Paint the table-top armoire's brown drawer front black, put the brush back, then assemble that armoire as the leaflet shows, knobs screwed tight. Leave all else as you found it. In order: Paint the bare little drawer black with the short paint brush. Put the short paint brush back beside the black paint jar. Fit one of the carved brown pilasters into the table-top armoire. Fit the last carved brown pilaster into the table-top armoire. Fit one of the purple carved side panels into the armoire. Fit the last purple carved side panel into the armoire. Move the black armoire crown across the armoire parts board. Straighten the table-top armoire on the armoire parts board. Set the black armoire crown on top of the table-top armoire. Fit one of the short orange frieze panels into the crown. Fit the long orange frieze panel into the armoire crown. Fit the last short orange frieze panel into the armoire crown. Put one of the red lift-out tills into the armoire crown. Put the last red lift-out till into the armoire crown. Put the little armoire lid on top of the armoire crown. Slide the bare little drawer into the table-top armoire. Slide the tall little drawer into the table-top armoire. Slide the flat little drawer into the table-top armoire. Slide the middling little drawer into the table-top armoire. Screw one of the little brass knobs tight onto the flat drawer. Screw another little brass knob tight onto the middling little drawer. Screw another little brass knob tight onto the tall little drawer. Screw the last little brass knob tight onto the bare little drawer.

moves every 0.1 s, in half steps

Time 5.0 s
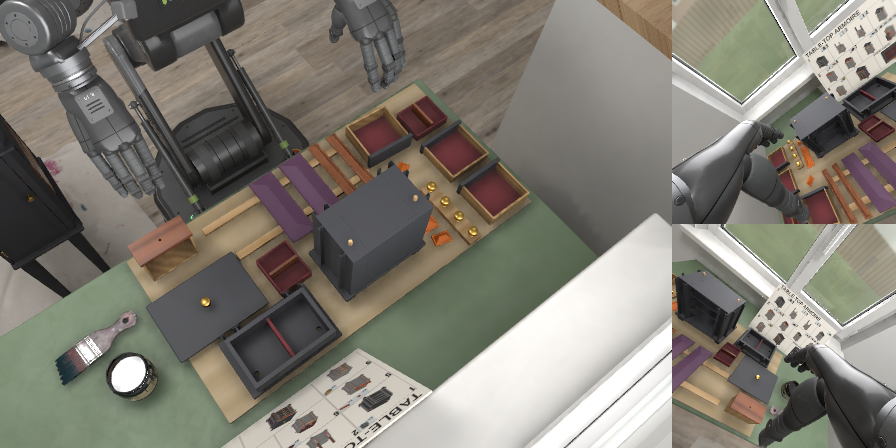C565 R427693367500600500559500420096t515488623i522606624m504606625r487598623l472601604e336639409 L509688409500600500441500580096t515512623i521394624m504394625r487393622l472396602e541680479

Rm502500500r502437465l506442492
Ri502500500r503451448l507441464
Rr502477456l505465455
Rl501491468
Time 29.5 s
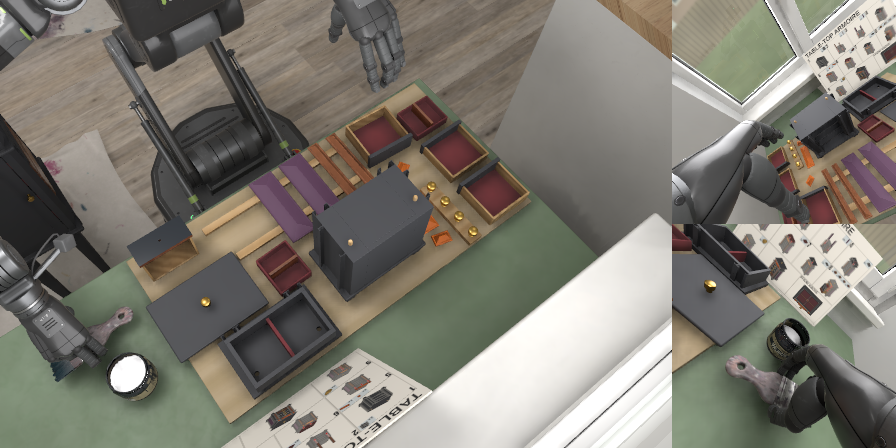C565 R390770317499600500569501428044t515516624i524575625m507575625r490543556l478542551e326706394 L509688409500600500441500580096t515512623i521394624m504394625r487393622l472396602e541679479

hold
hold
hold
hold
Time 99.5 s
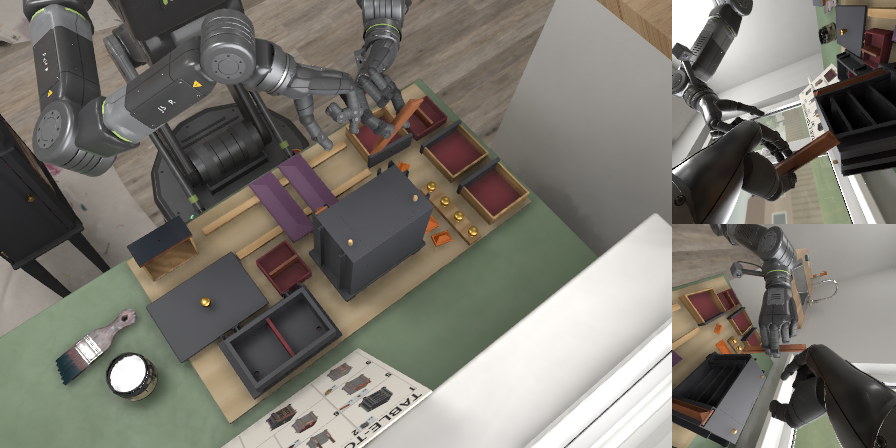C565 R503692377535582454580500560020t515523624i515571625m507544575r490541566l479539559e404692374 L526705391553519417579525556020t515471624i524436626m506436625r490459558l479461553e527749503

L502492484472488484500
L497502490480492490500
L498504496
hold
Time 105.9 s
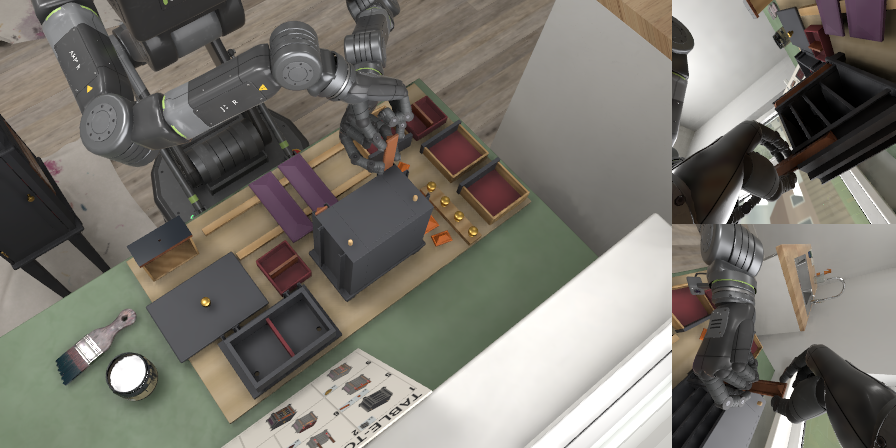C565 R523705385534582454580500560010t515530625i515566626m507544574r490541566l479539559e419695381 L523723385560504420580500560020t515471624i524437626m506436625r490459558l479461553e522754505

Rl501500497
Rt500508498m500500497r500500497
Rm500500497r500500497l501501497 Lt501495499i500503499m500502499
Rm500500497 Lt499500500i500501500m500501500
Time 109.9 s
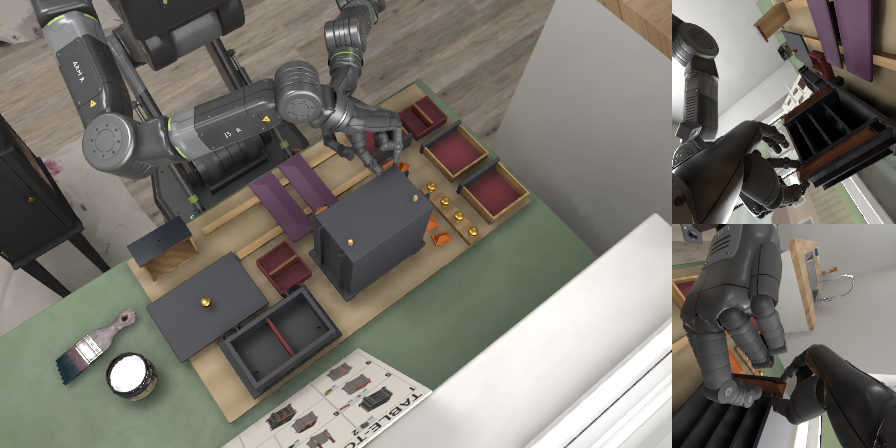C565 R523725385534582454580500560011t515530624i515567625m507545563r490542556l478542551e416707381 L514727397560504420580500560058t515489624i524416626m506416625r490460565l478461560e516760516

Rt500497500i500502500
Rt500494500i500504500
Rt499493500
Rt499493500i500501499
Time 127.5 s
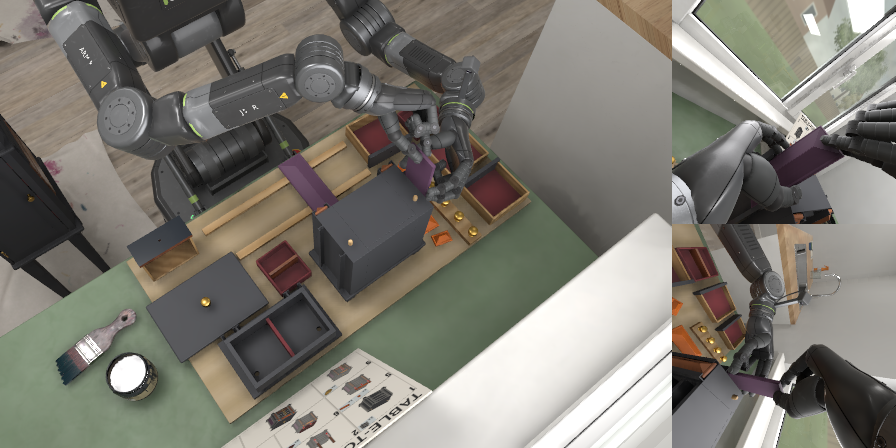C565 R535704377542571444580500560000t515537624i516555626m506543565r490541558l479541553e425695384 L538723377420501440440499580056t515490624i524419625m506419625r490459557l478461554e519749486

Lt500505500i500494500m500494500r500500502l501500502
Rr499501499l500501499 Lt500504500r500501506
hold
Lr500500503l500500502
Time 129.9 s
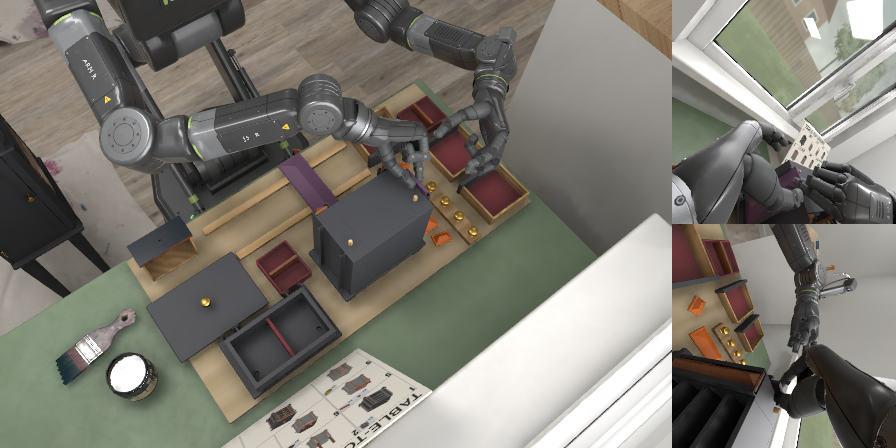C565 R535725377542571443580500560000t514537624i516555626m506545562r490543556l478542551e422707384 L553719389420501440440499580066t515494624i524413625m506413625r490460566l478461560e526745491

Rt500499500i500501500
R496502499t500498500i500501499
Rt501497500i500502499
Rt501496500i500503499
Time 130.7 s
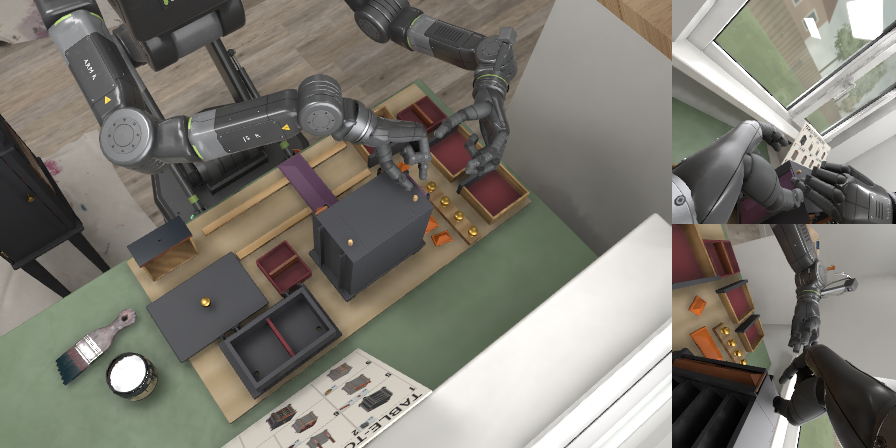C565 R535725377542571443580500560010t513529624i515564626m507545567r490542560l479540554e422707384 L553719389420501440440499580066t515494624i524413625m506413625r490460566l478461560e526745491

Rm500498505r500501504l500500503
Rt505496501m500499504r500500502l500500502
Rl501499502
Rt505497501m500500502r500499501l500500502
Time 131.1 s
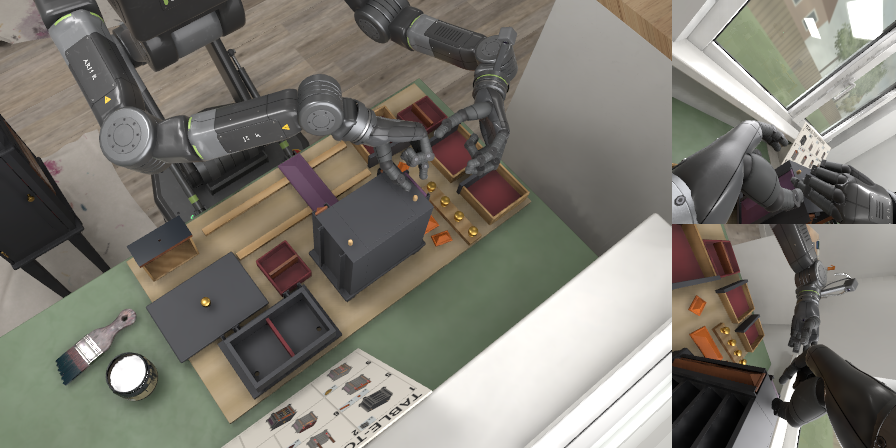C565 R535725377542571443580500560012t513526624i516564626m507543573r490542564l479539558e422707384 L554719389420501440440499580066t515494624i524413625m506413625r490460566l478461560e526745491

R497490500t505498501m500500502r500499501
R496472502t506498501r500499501l500500501
R494452505t505500501r500499501
R490440510t499504500r500500501
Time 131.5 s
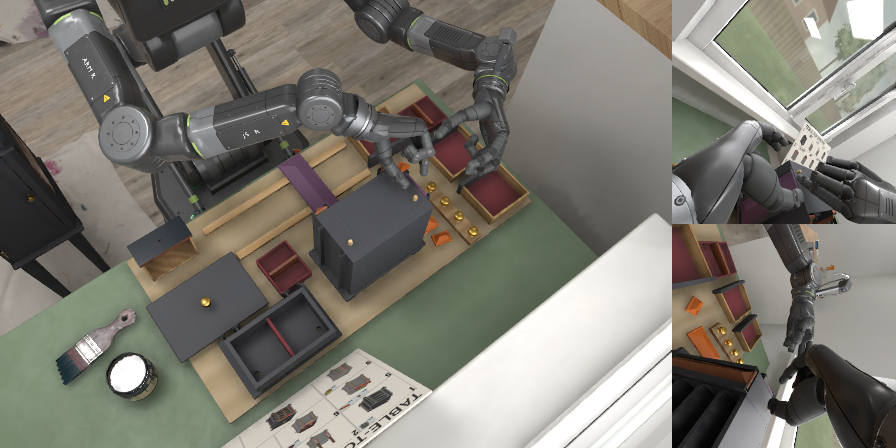C565 R535720378542571443580500560014t519524625i516564626m507543574r490540565l478539560e422705383 L553719388420501440440499580066t515494624i524413625m506413625r490460566l478461560e526745491

R492446511t497505500r500500501
R491458508t496505499
R494474505
R496486502
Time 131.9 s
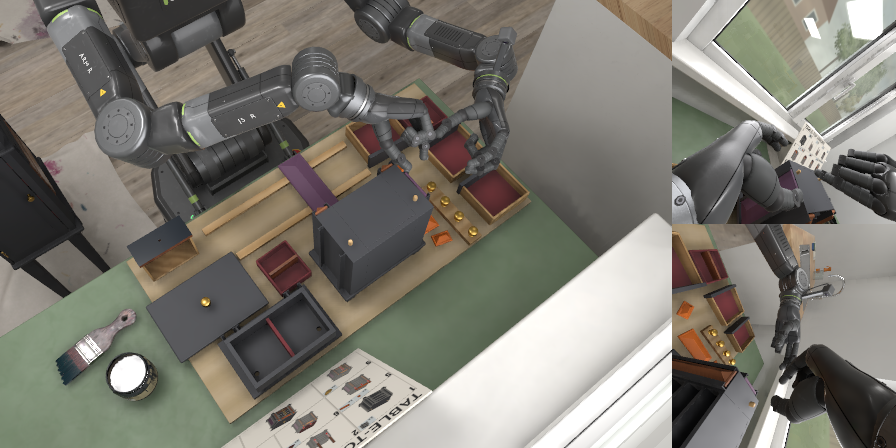C565 R534712379542571443580500560008t515530624i516564626m507543575r490540566l478539560e423700383 L553719389420501440440499580066t515494624i524413625m506413625r490460566l478461560e526745491

hold
hold
hold
Rt500499500i500502500
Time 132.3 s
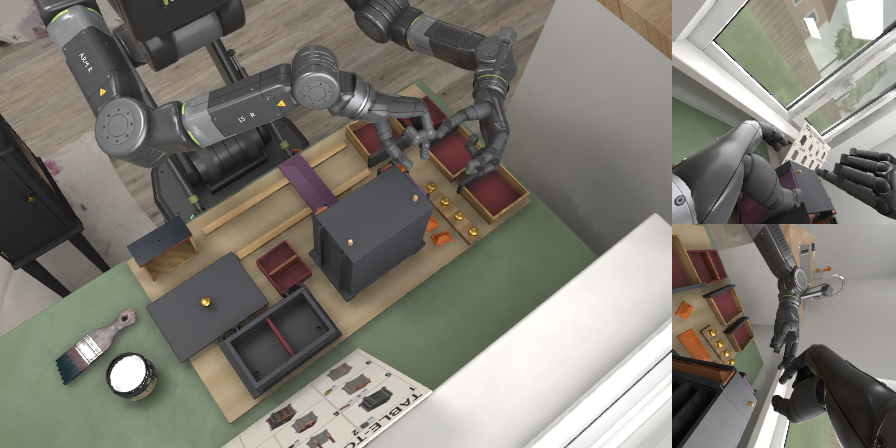C565 R534711379542571444580500560008t515531624i516564626m507543575r490540566l478539560e423700383 L553719389420501440440499580066t515494624i524413625m506413625r490460566l478461560e526745491

Rt500490502i500512502m499501509
Rt499475502i501523502m498514534
Rt500465500i504534500m498539547
Rt501470498i504527498m498557540
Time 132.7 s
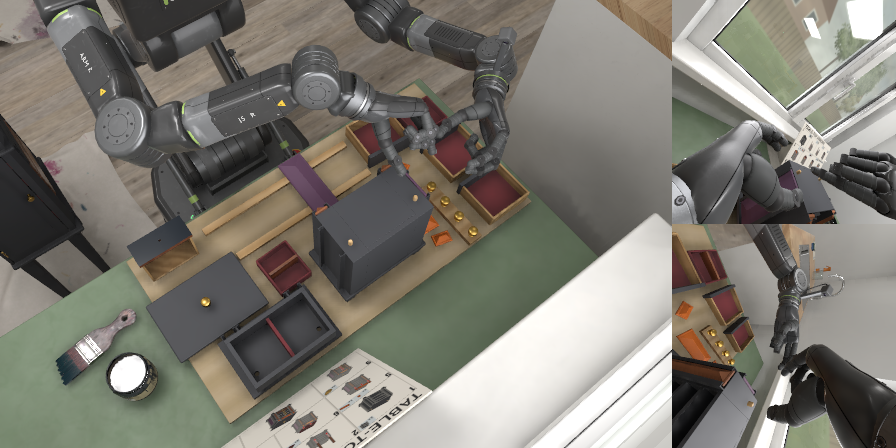C565 R534711379542571444580500560046t514509627i517586628m505554607r490540566l478539560e423700383 L553719389420501440440499580066t515494624i524413625m506413625r490460566l478461560e526745491

Rt501479497i506520497m502548519
Ri505509498m502529503
Rm502512499
hold
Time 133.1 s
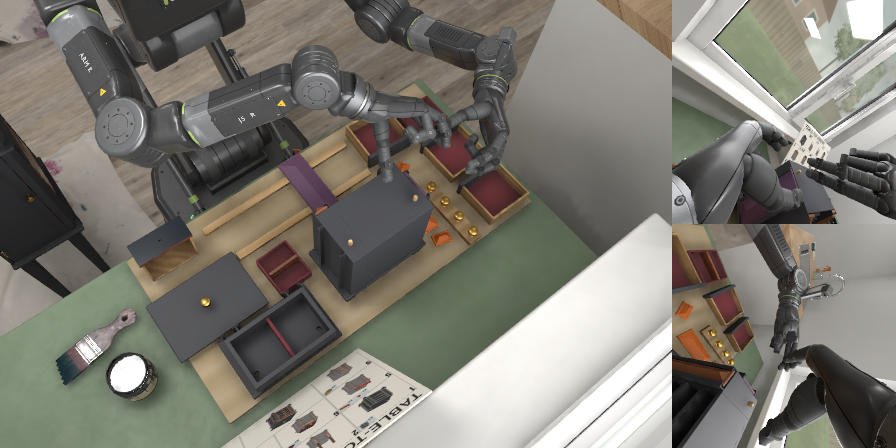C565 R534711379542571444580500560096t515489623i523605624m506604626r490540566l478539560e423700383 L553719389420501440440499580066t515494624i524413625m506413625r490460566l478461560e526745491

Rt500499500 Lt500501500i500498500m500501500
Lt500505501i498494501m499512496
Lt500511500i495488500m498534480
Lt500515499i494488499m499539462
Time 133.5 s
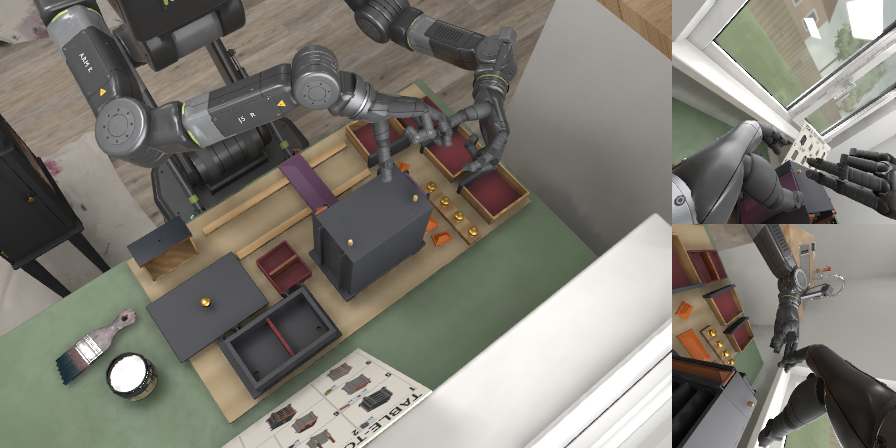C565 R534711379542571444580500560096t515488623i523604625m506606625r490540566l478539560e423700383 L553719389420501440440499580067t515499625i522407626m505427620r490460566l478461560e526745491

Lt501514498i494488497m501529458
Li496492498
Lt500504499
Lm500501494
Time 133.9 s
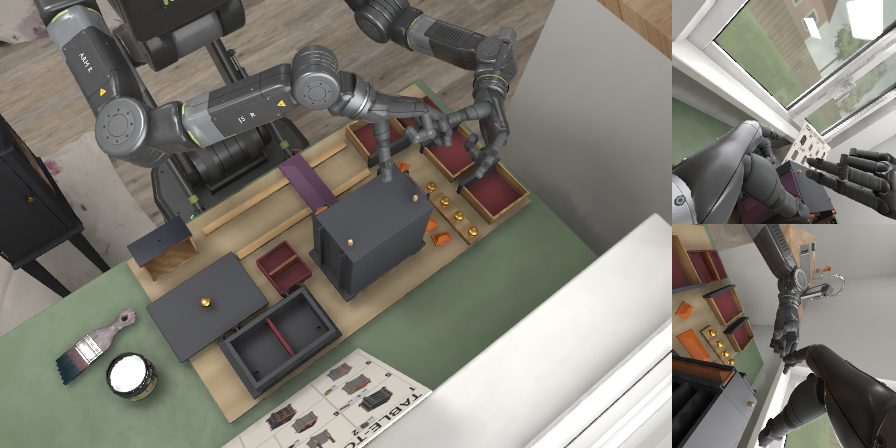C565 R534711379542571444580500560096t515488623i523604625m506606625r490540566l478539560e423700383 L553719389420501440440499580072t516512623i516394623m506456579r490460566l478461560e526745491

Lm500500496
hold
hold
hold
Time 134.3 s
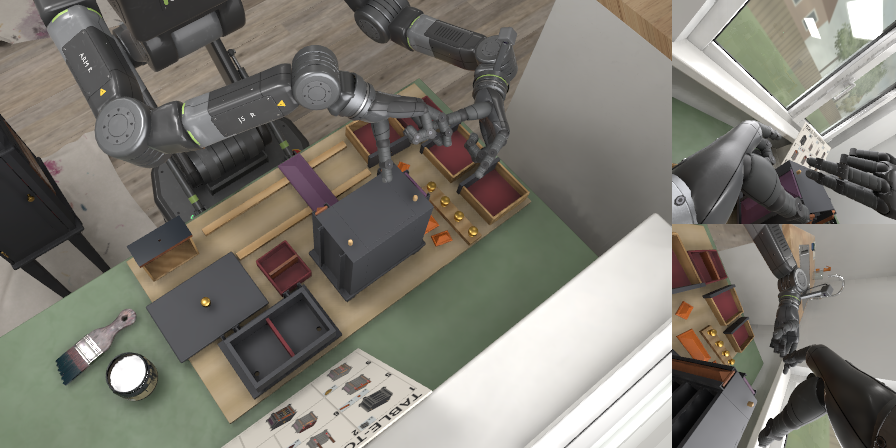C565 R534711379542571444580500560096t515488623i523604625m506606625r490540566l478539560e423700383 L553719389420501440440499580072t515512623i515394624m506456575r490460566l478461560e526745491

hold
hold
hold
hold
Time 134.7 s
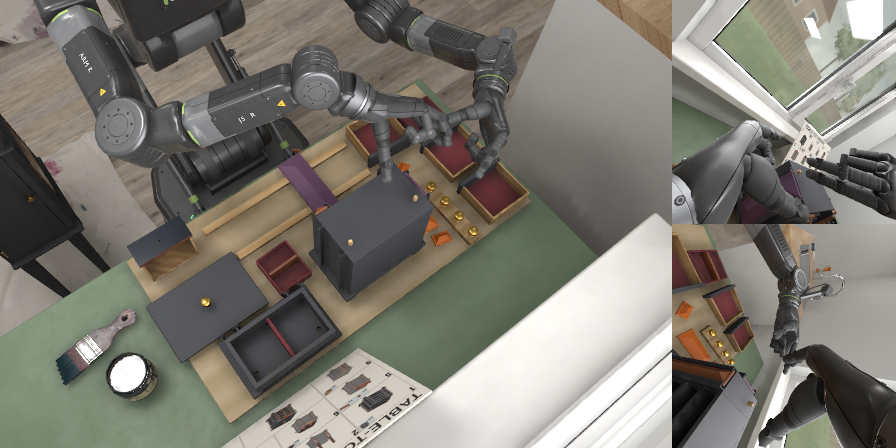C565 R534711379542571444580500560096t515488623i523604625m506606625r490540566l478539560e423700383 L553719389420501440440499580072t515512623i515394624m506456575r490460566l478461560e526745491

hold
hold
hold
hold
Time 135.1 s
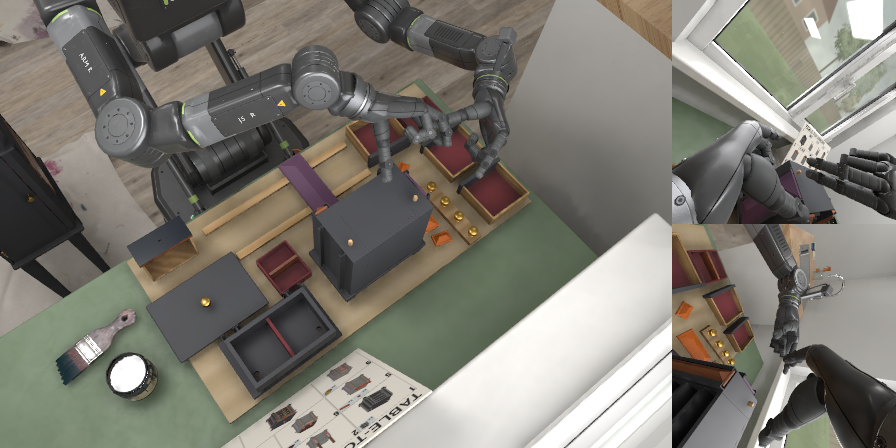C565 R534711379542571444580500560096t515488623i523604625m506606625r490540566l478539560e423700383 L553719389420501440440499580072t515512623i515394624m506456575r490460566l478461560e526745491

R471512518503500502500t500504501i500498501m500498500 Lt500492502i500508502
R443528535508500506500t500509502i500492501m500492500 Lt500487502i500514502
R425544543518502513500t500514501i500489500m500488500 Lt500483501i500517501
R418554546527502521500t500512501i500489500m500488500 L493494500500500497500i500512500
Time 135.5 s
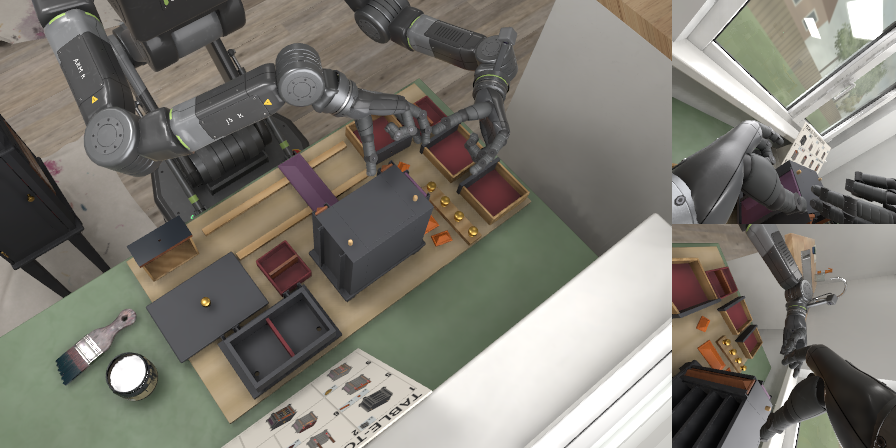C565 R525717386539576448580500560087t515495625i523596626m506599625r490540566l478539560e416704380 L553719389420501440440499580053t515500625i515408626m506456575r490460566l478461560e526745491

R419566544535502529500i500491499m500488500 L479484494498504489500t500490500i500511500
R420574540540502533500i500496500m500495500 L464474488497506480500t500489500i500513500
R422580534543502533500t499502498i500496500m500495500e462534494 L455466483497510465500t500486500i500512500
R423584525541502531500t499496499m500499500 L454466485493514452500i500512500
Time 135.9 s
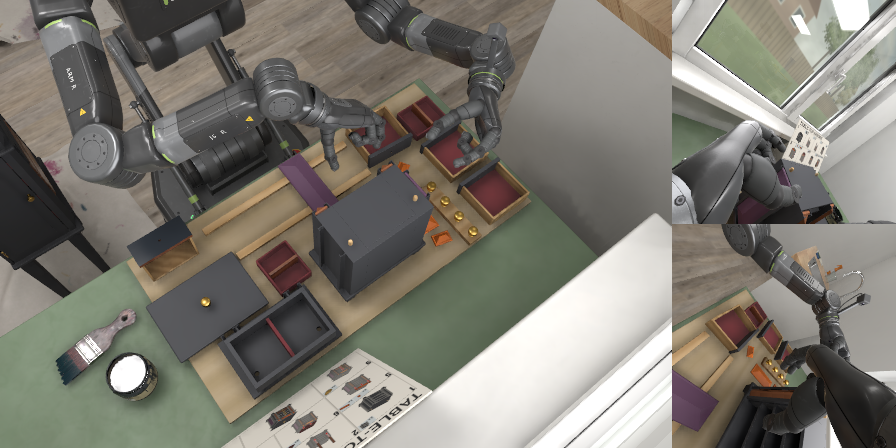C565 R508733395520593471581501559070t515504625i523588625m506589625r490540566l478539560e408712378 L548715387419512443444509582032t515486625i515423625m506456575r490460566l478461560e527744489

R423588519538500529500t500501500i500495500m500495500r500500499l500500499 L458466486492518444500t500491500i500510500
R426590514535498524500t500502500i500499500m500498500r499500500l501500500 L461470485492518441500t500492500i499505500
R437588510527498518500r500500501 L462470487491518438500t500499500i499501500
R452580507518498513500r500500501 L464474488492518441500t500497499i500506499m500500499r500499499l500500499
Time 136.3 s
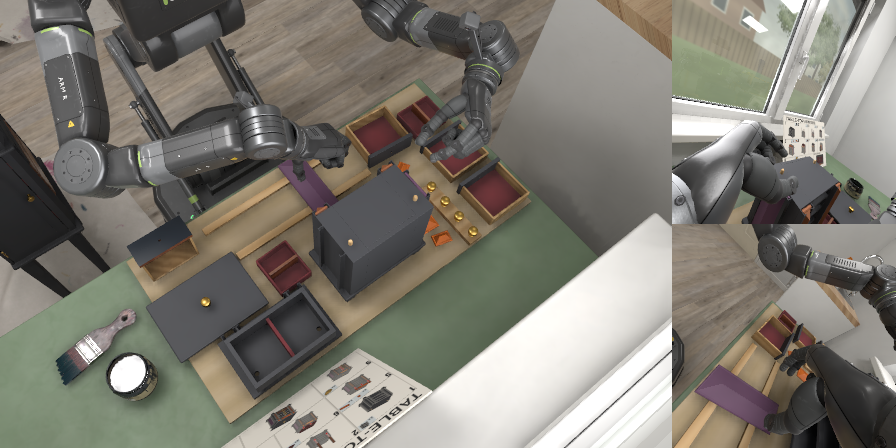C565 R493752399504600495581500559065t515505625i523585625m506586625r490540566l479539560e398722379 L540711384423542452464534587018t515477624i515430625m506456575r490460566l478461560e530737485

R469562504510500507500t500499500i501500500m500499500 L466474489492518441500t500499500i500502500r500499500l501500500
R486544502505500504500t500504500i500497500m500497500r500500498l500500499 L466474489492518441500t500498500i500503500
R494522501t500501500i501500500m500500499r500500499l499500500 L464474491492518441500t501493499i501506499m500500499r500500499l500500499
Ri500499500m500499500l499500500 L464476491492518441500t500501500i500501500m500500501r500500501l500500501
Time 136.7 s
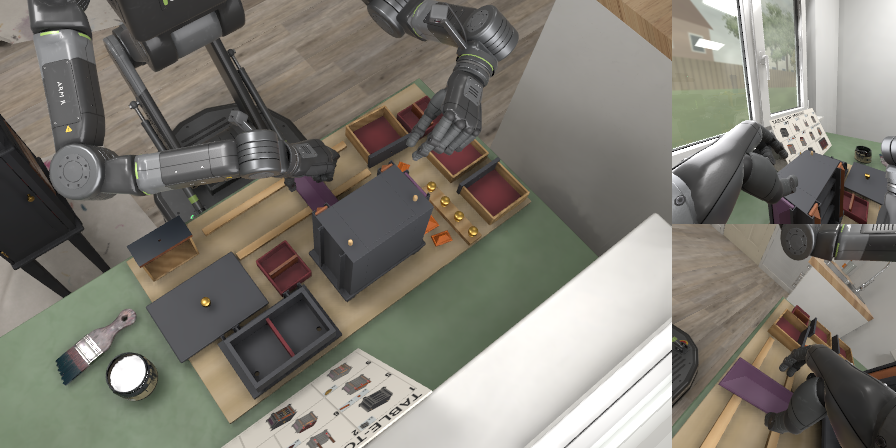C565 R489763400500600500580500560062t515508625i524584626m506584625r490540565l479539559e395727380 L533707381441569457494549587014t515475624i515434625m506456573r490460565l479461559e533729480

Rt500500499i500502500m500502500r500500501l500500501 L464478491493518440500t500499500i500499500m500500501
Rl501500500 L463478489492518441500r500500501l500500501
Rt500501500 L463478489492518441500
L462478491490518440500
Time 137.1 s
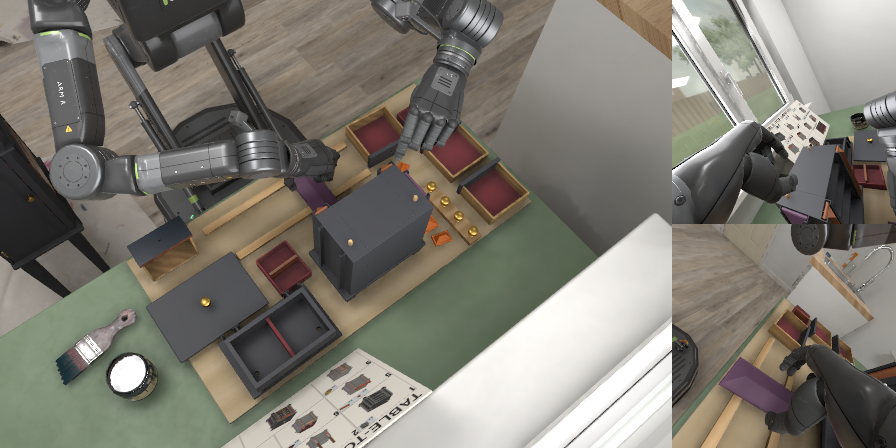C565 R489763400500600500580500560063t515508624i524586626m506586625r490540566l479539560e395727380 L527703379470586458527550583014t515474624i516433625m506456574r490460566l478461560e534722477

L463480492492518441500
R499498502 L463482492492518441500
L463480492493518440500
L462482494493518440500
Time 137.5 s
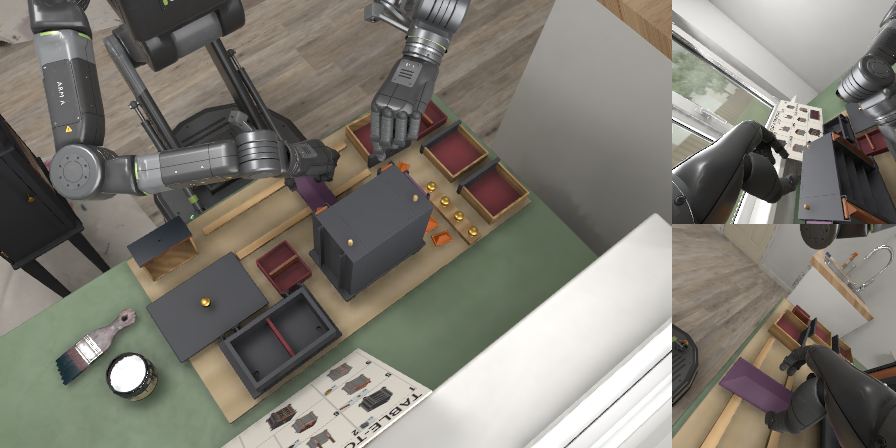C565 R489763400500600500580500560063t515508625i524586626m506586625r490540566l479539560e395727380 L521700377503589455557536574014t515474624i516433625m506456574r490460566l478461560e535715473

L459482494492518441500
L459482494492518441500
L459480494493516447500
L459480494494514455500
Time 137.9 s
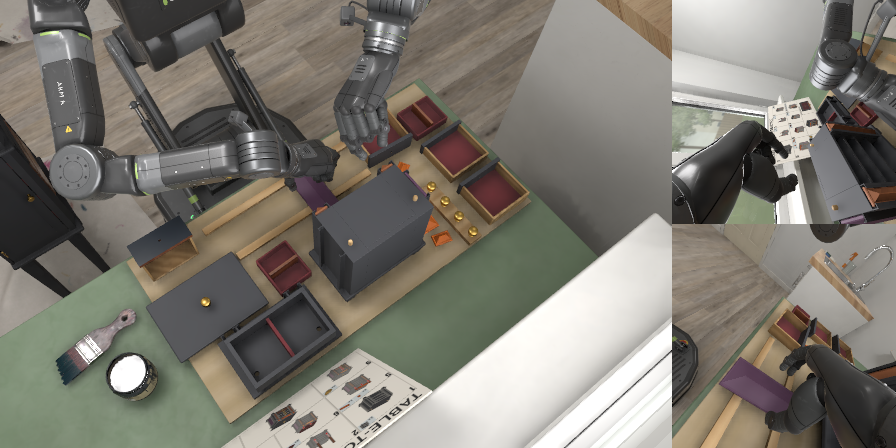C565 R489763400500600500580500560063t515508625i524586626m506586625r490540566l479539560e395727380 L514696375533578447576512564014t515474624i516433625m506456574r490460566l478461560e534709470

L461480495496510469500
L465482496497506480500
L478488499500504490500
L492494501500502497500
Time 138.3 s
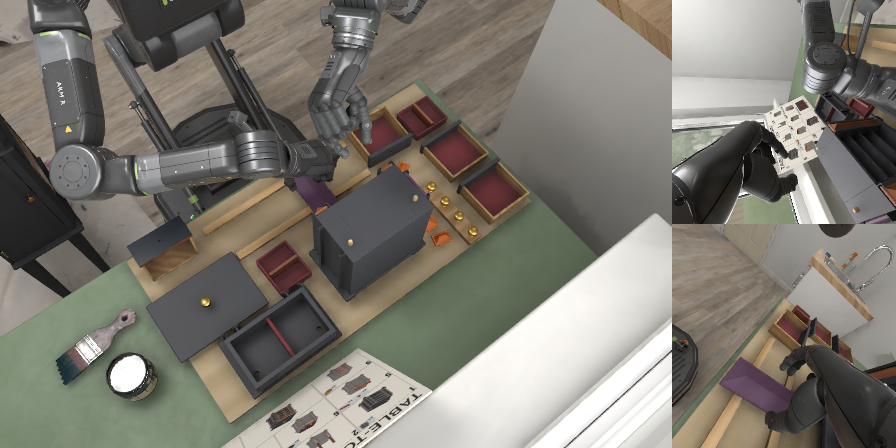C565 R488763400500600500580500560063t515508625i524586626m506586625r490540566l479539560e395727380 L508693374542571444580500560014t515474624i516433625m506456574r490460566l478461560e533706467

hold
hold
hold
hold
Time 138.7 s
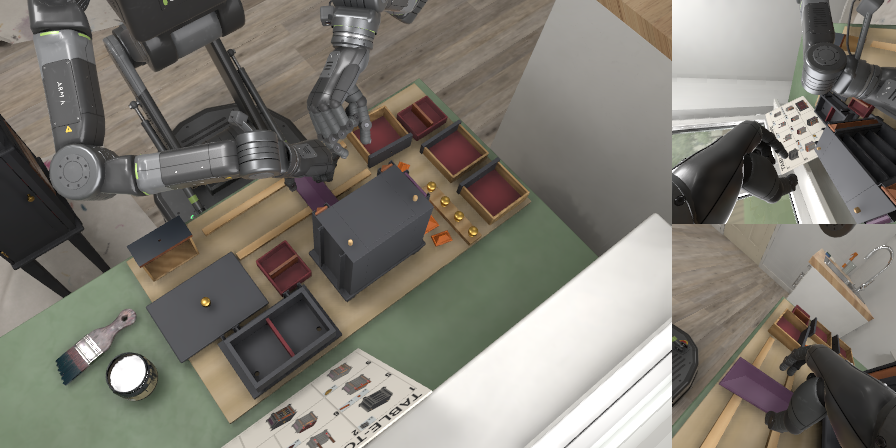C565 R489763400500600500580500560063t515508625i524586626m506586625r490540566l479539560e395727380 L508693374542571443580500560014t515474624i516433625m506456574r490460566l478461560e533706467

R500516503
R500536503499502502500
R500542503
R500536503
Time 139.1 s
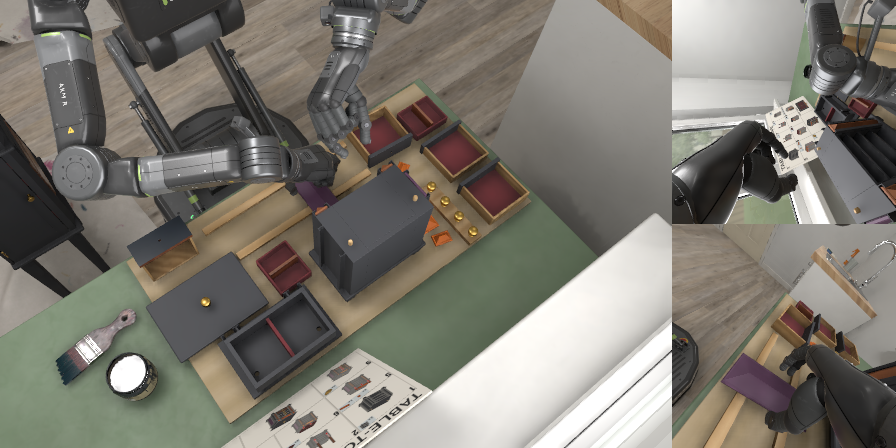C565 R489768400499600499581501559063t515508625i524586626m506586625r490540566l479539560e395729382 L508693374542571443580500560014t515474624i516433625m506456574r490460566l478461560e533706467

R500530503
R499524502
R499514502
R499504502
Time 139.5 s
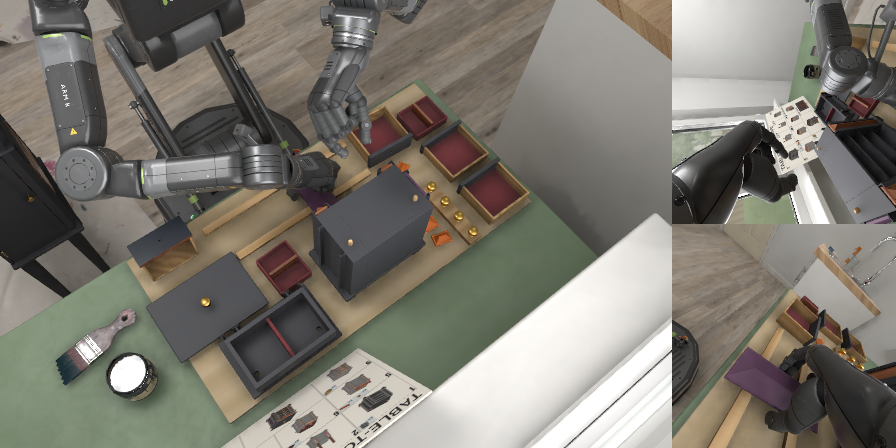C565 R489774400500600499581501559063t515508625i524586626m506586625r490540566l479539560e395732383 L508693374542571443580500560014t515474624i516433625m506456574r490460566l478461560e533706467

hold
hold
R499498502
R499494502
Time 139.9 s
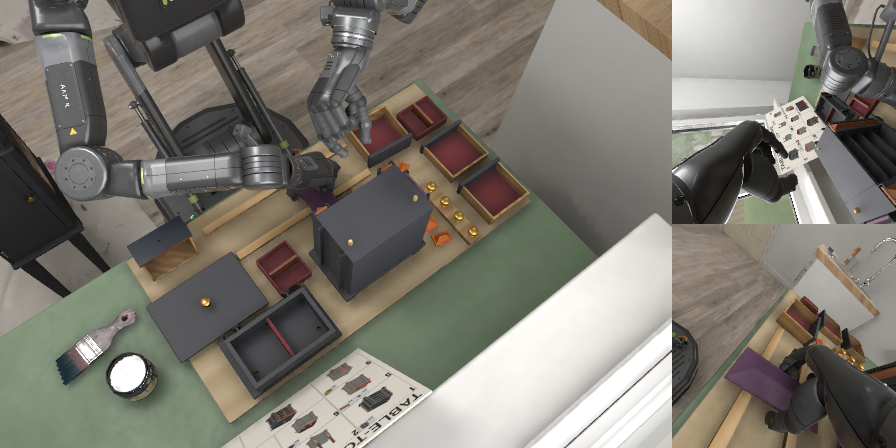C565 R489774400500600499581500559063t515508625i524586625m506586625r490540566l479539560e394732383 L508693374542571443580500560014t515474624i516433625m506456574r490460566l478461560e533706467

R499494502500500500500
hold
hold
Rt500502500i500498500m500497500
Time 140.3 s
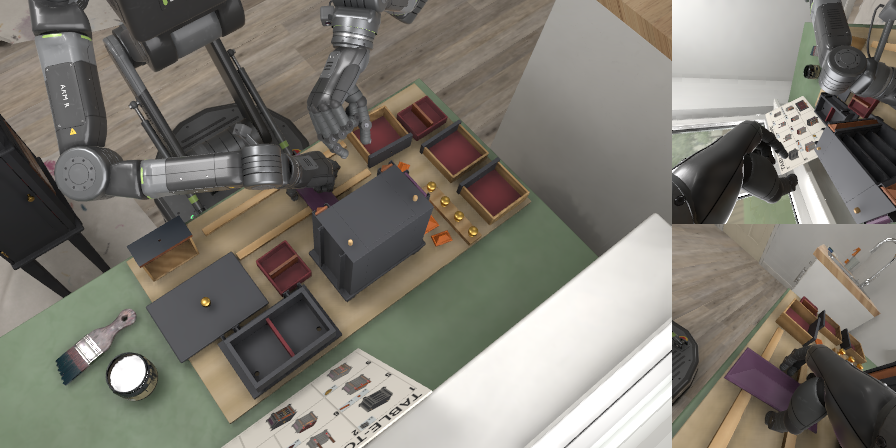C565 R489773400500600500581500559063t515508625i524586626m506586625r490540566l479539560e394732383 L508693374542571443580500560014t515474624i516433625m506456574r490460566l478461560e533706467

Rt500504500i500496500m500495500
Rt500504500i500495500
Rt500504500i500495500m500495500
Rt500504500i500495500m500495500
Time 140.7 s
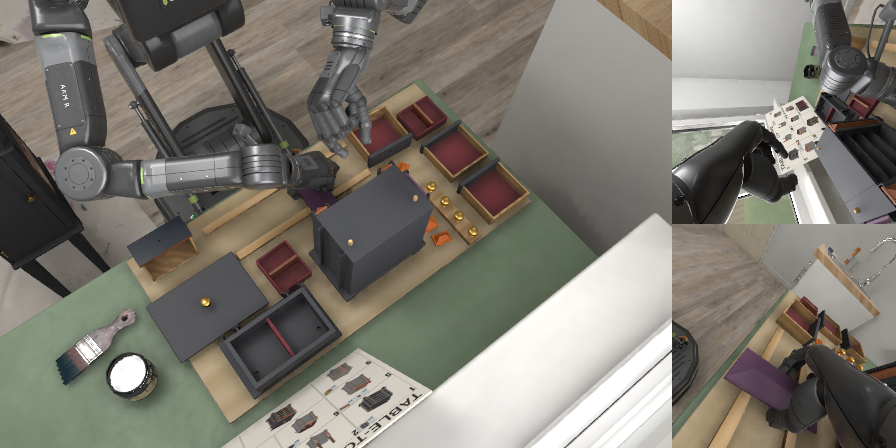C565 R489773400500600500581500559055t515512625i524581626m506581625r490540566l479539560e394732383 L508693374542571443580500560014t515474624i516433625m506456574r490460566l478461560e533706467

Rt500499500i500495500m500498500
Rt500502500i500499500
Rt500509499i500498499m500497499r500500498l500500498
Rt501516498i499496499m500495498r500500497
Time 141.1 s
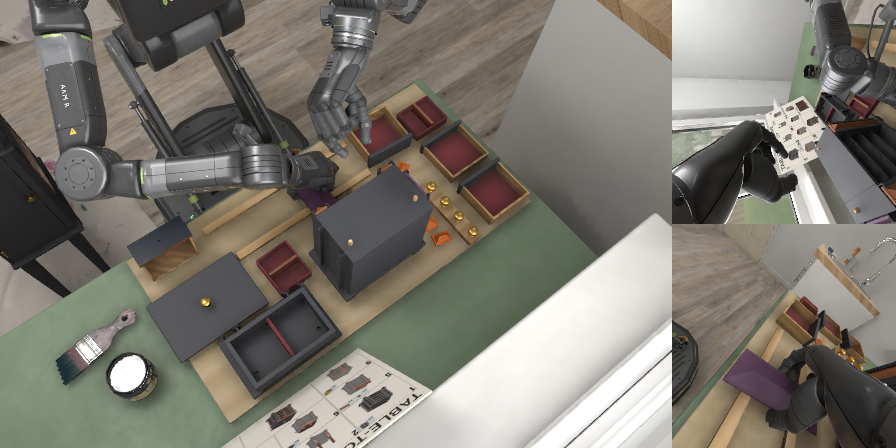C565 R489773400500600500581500559053t515511625i524580625m506580625r490540566l479539559e394732383 L508693374542571443580500560014t515474624i516433625m506456574r490460566l478461560e533706467

Rt501516498i499494499m500494498l501500497
Rt501515498i499492499m500492498r500500497
Rm500491499r500500497l501501497
hold
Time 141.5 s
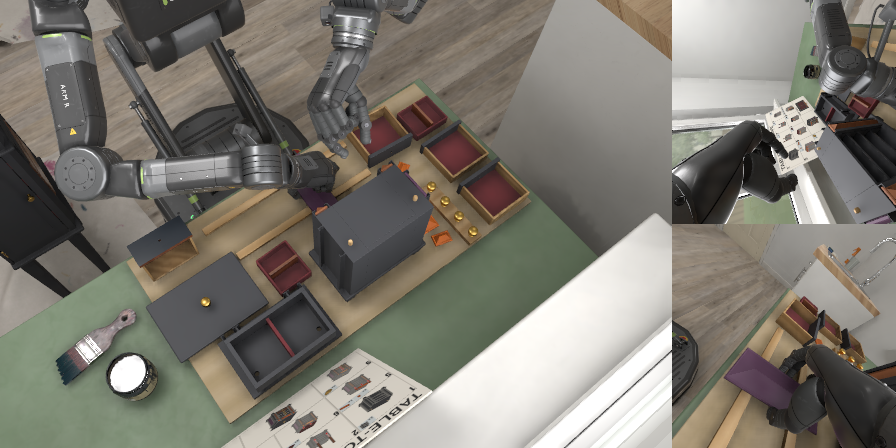C565 R489773400500600500581500559051t515513624i523580625m506580625r490540562l479539556e394732383 L508693374542571443580500560014t515474624i516433625m506456574r490460566l478461560e533706467

Rm500492499r500500497l500500498
Rl500500498
Rr500501497l500500498
hold
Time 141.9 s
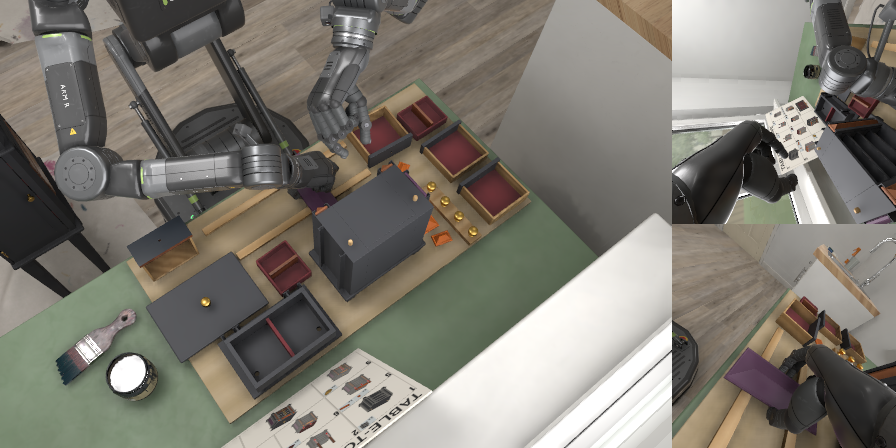C565 R489773400500600500581500559051t516513624i523580625m506579625r490540559l479540553e394732383 L508693374542571443580500560014t515474624i516433625m506456574r490460566l478461560e533706467

Rt500515498r500501498l500501498
hold
Rr499501499
Rl501499501
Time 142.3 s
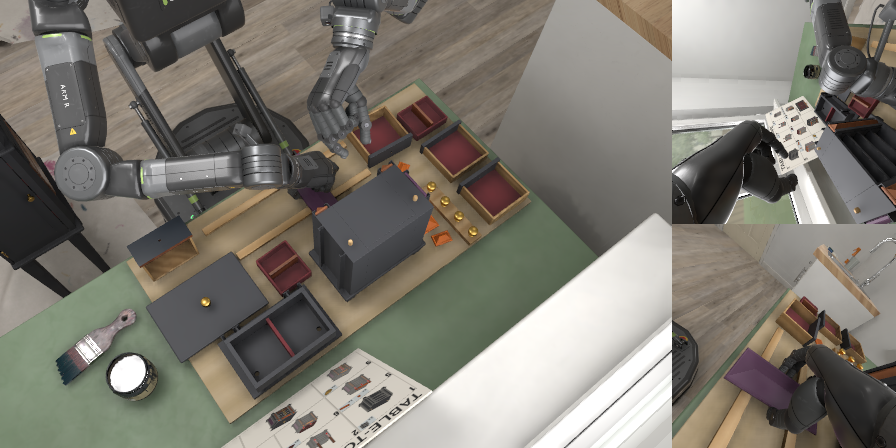C565 R489773400500600500581500559051t515513624i523580625m506579625r490541557l479541552e394732383 L508693374542571443580500560014t515474624i516433625m506456574r490460566l478461560e533706467

hold
hold
Rl501499501
hold
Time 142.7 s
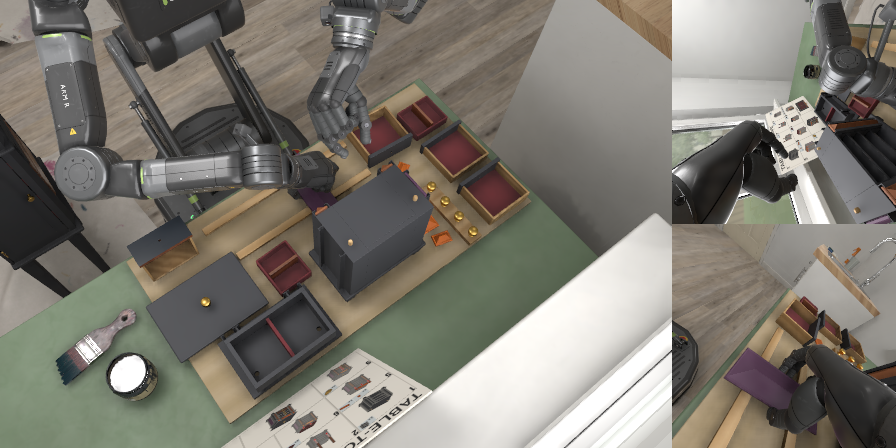C565 R489773400500600500581500559051t515513624i523580625m506579625r490542557l479539552e394732383 L508693374542571443580500560014t515474624i516433625m506456574r490460566l478461560e533706467

Rl501499501
hold
hold
hold
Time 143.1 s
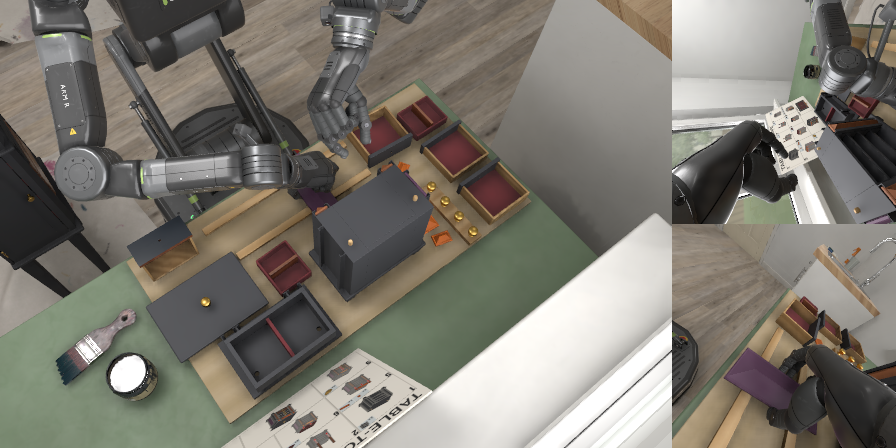C565 R489773400500600500581500559051t515513624i523580625m506579625r490542557l479539553e394732383 L508693374542571443580500560014t515474624i516433625m506456574r490460566l478461560e533706467

hold
R499476502
R497452500502500501500
R492436494506504499500e494472485
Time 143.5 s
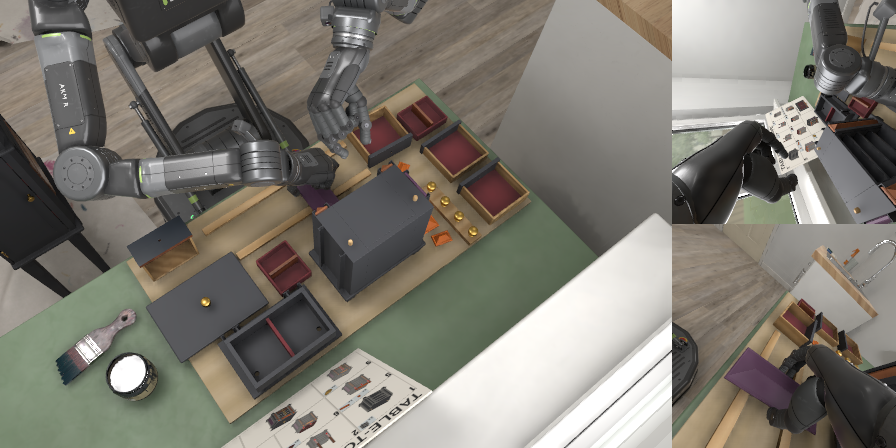C565 R489769400500600500581500559051t515513624i523580625m506579625r490542557l479539553e395730382 L508693374542571443580500560014t515474624i516433625m506456574r490460566l478461560e533706467

R482434487514512498500e479476484
R469432471528522496500e457486487
R457434457539528495500e439496491
R453436447545534494500
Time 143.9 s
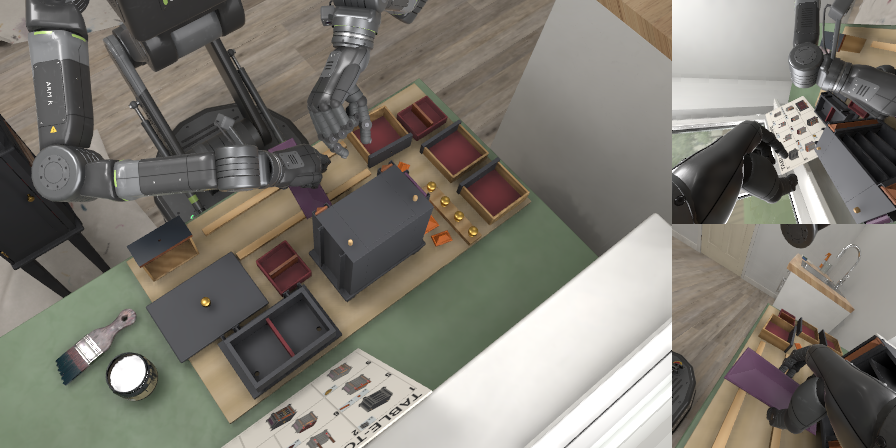C565 R483755395504598518588488546051t515513624i523580625m506579625r490542557l479539553e386726379 L508693374542571443580500560014t515474624i516433625m506456574r490460566l478461560e533706467

R454440445548536493500
R462442441549536492500
R469442441549534492500
R476440439549536492500
